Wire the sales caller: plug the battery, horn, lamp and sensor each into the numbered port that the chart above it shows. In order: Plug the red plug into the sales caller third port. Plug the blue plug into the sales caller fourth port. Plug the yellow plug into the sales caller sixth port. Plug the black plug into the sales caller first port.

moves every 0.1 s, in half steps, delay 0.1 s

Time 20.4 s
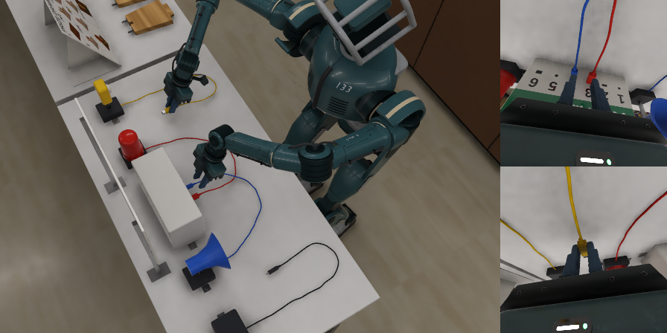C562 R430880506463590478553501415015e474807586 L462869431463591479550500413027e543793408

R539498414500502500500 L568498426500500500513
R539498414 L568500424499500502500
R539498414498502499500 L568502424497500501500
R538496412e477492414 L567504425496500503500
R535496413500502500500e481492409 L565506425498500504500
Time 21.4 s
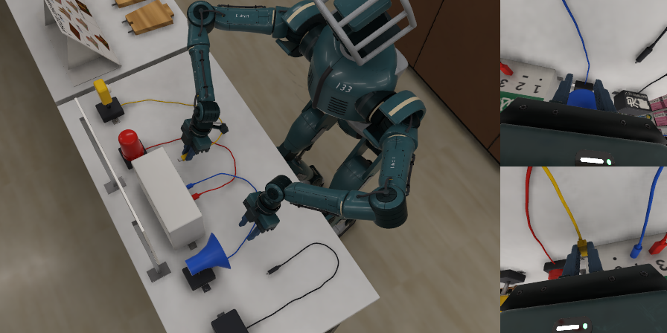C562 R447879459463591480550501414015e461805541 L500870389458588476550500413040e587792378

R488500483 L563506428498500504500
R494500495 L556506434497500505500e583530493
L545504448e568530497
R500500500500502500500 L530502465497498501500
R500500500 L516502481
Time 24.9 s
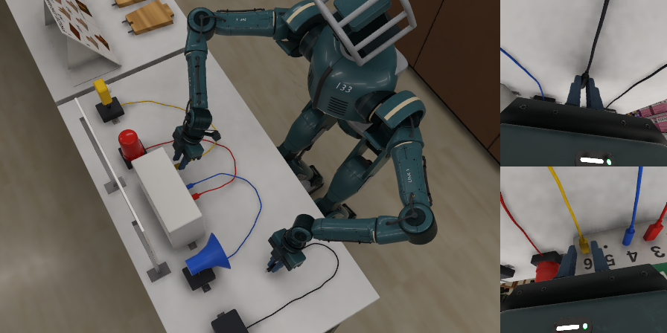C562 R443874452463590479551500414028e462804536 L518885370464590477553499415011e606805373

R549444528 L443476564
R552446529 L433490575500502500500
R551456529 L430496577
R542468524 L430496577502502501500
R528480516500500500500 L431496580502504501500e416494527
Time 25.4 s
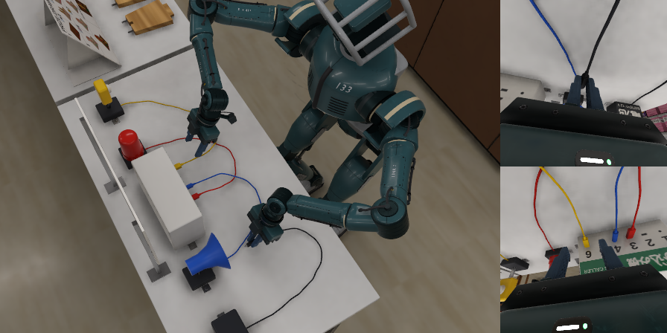C562 R456860460463590479551500414060e463796544 L501880389464591478552500415011e588802376

R514490509 L429496579e409494537
L428496576
L429498561500502500500
L426500540
L434502517
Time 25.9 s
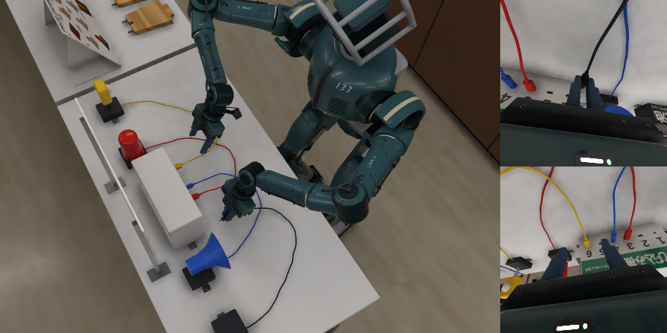C562 R459858461463590479551500414064e463795546 L481879408464591479550500413011e564801386

L454502504
L475500497
hold
L498500499
hold
hold
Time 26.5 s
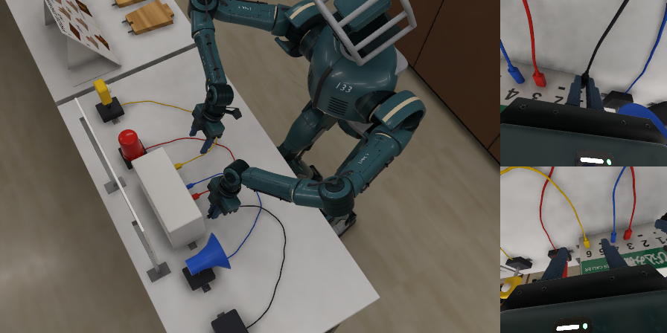C562 R459858461463590479551500414064e463795546 L472879409464591479550500413011e556804391

hold
L497500496
L493500492
L490500493499500502500
L488500492
L488500492
L487500494
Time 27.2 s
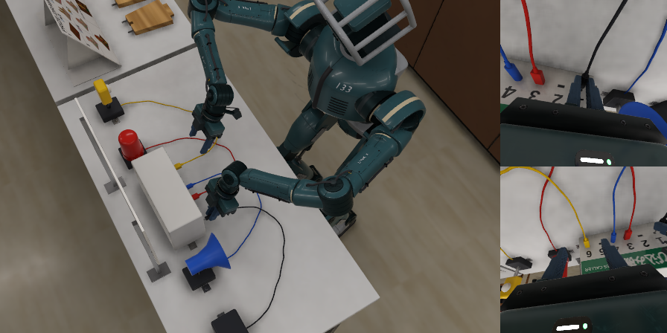C562 R459858461463590479551500414064e463795546 L470880407463590479550500413011e555805392

L486498493
L484498492
L480500491
L478500490
hold
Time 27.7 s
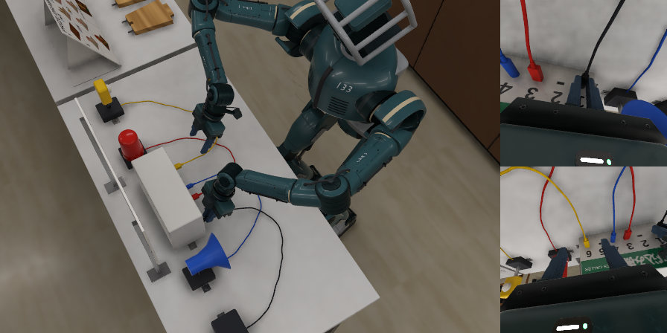C562 R459858461463590479551500414064e463795546 L467880406464591479550499414011e553806393

hold
L495500497
L501500503
L503500504
hold
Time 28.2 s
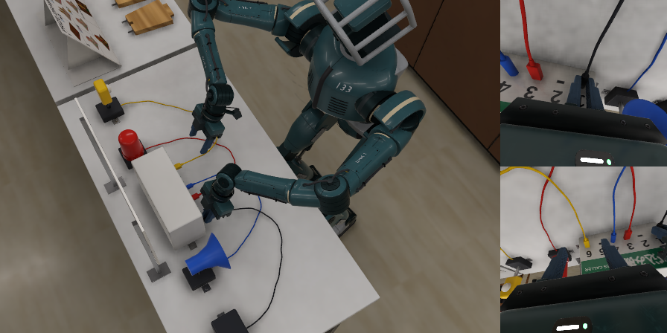C562 R458858461463590479551500414064e463795546 L467880405464591478550500414011e554806393

hold
L503498504503502499514
hold
L502500501500500500500
hold
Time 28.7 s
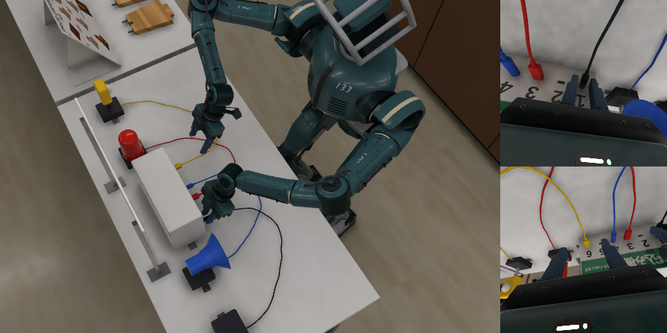C562 R459858461463590479551500414064e463795546 L467879406463591479549501413025e554805393

L502496501
L507488503
L515474510
L524460514
L537448520500500500539
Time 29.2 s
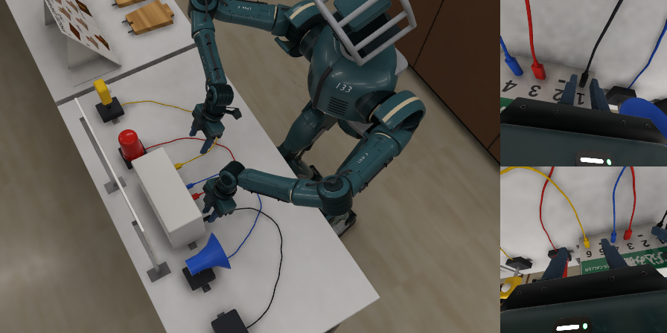C562 R459858461463590479551500414064e463795546 L469876407463590479550500413025e555803392

L549444528
L555448529
L553456528e528460491
L542468523
L528482516
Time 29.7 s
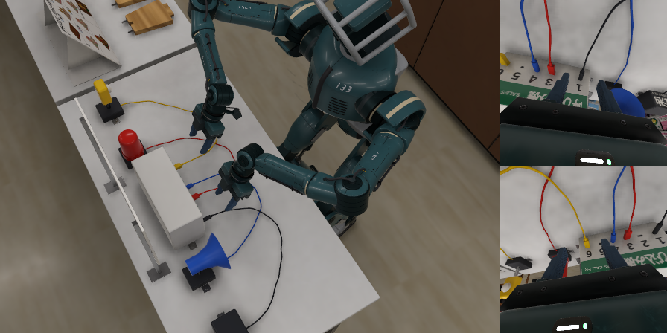C562 R459858461463590479551500414064e463795546 L482862414462590479550501413057e564793388

L514490509
hold
hold
hold
hold
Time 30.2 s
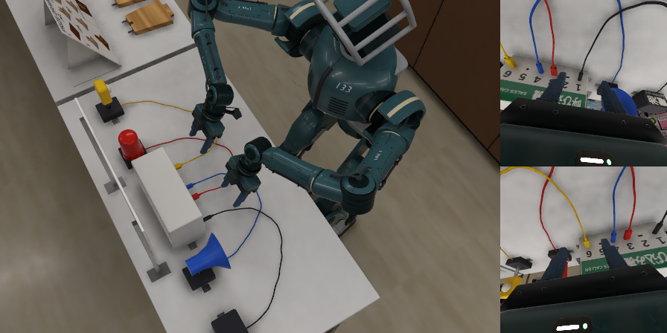C562 R459858461463590479551500414064e463795546 L486859416463590479550501413064e566790387

hold
hold
hold
hold
hold
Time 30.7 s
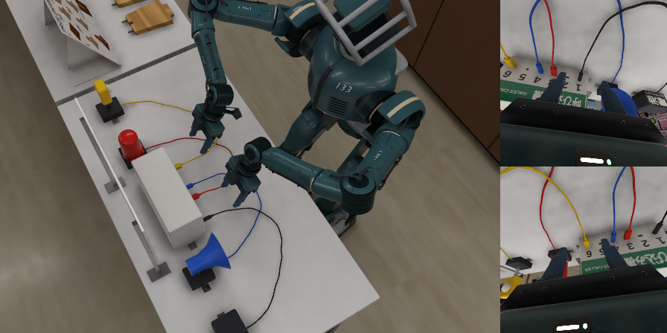C562 R459858461463590479551500414064e463795546 L486860416463590479550501413064e566790387

done
